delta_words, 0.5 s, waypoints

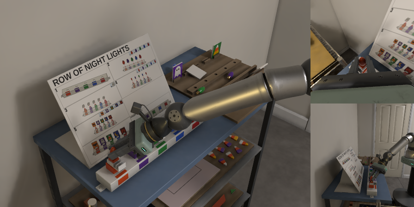R -124 738 740, -83 56 -4, -5 0 100, 21. Base. Camera 1703, 0 61 80, 100 0 0

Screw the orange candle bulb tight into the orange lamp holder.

R right 1 down 3 cw 24 tipright 1 close 3 B500500500
